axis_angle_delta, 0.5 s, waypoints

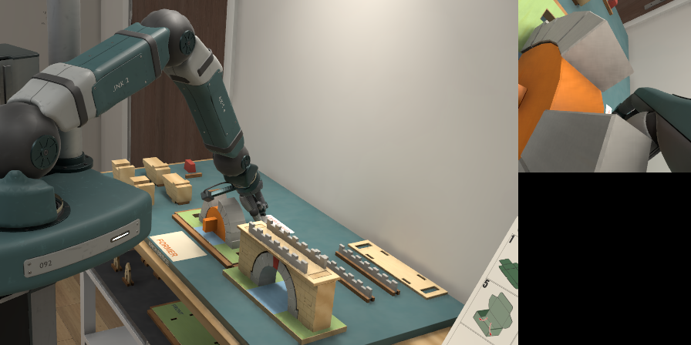R -7 683 38, 36 26 -90, -60 80 0, 22, tips 15 21 124, 15 72 125, 7 44 71. Base. Camera 914 -561 732, -57 75 -35, 78 62 7

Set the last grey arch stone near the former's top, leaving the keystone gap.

position: 3.9 -1.7 0.6; rotation: 0.02 0.02 -1.00 3.2; gripper: 0.8; thumb: 0.0 0.5 -0.1; index: 0.0 -0.4 -0.1; middle: 0.0 0.0 -0.1
base: 0.0 0.0 0.1
